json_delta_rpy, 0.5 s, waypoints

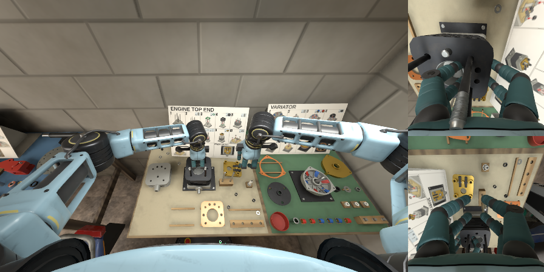R 403 -172 1005, 0 0 -100, -100 -1 0, 17, tips 18 -16 131, 19 17 131, -19 16 131, -19 -16 131. L 442 27 931, 0 0 -100, 100 3 0, 36, tips 19 27 130, 19 -25 130, -19 -25 130, -19 25 130. Base. Head 0 52. Camera 130 -1 1526, 62 0 -79, 0 -100 0

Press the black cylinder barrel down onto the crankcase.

{"right": {"position": {"x": 0.1, "y": 0.2, "z": 0.6}, "thumb": {"thumb_x": 0.0, "thumb_y": -0.5, "thumb_z": 0.0}, "index": {"index_x": 0.0, "index_y": 0.8, "index_z": 0.1}, "middle": {"middle_x": 0.0, "middle_y": -0.1, "middle_z": 0.0}, "ring": {"ring_x": 0.0, "ring_y": -0.5, "ring_z": 0.1}}, "left": {"position": {"x": -1.5, "y": -0.1, "z": -0.7}, "rotation": {"roll": 0.1, "pitch": 0.4, "yaw": -1.6}, "grip": 0.19, "thumb": {"thumb_x": -0.6, "thumb_y": -32.9, "thumb_z": -14.0}, "index": {"index_x": 0.0, "index_y": 45.1, "index_z": -26.1}, "middle": {"middle_x": 0.0, "middle_y": 44.4, "middle_z": -26.0}, "ring": {"ring_x": 0.0, "ring_y": -44.9, "ring_z": -26.9}}, "base": {"forward": -0.1, "left": 0.0, "turn_left": 0.0}}
